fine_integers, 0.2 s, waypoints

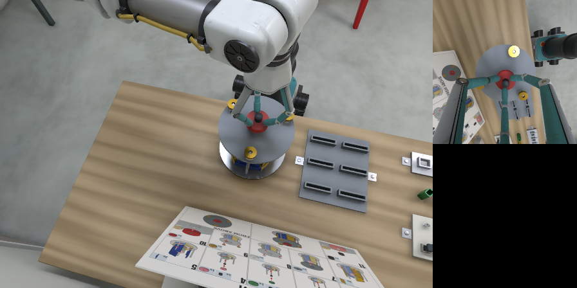R 460 34 176, 1 0 -100, -79 62 -1, 28, tips 0 -20 199, 18 11 200, -18 10 200. Camera 782 75 738, -37 -17 -91, -35 94 -3
46021,3425,17646,-13722,28188,-42,2778,0,-2013,19932,1757,1051,19963,-1766,995,19953

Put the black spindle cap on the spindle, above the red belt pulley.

45968,3424,18055,-13721,28186,-37,2211,0,-1733,19931,1361,760,19868,-1364,794,19853
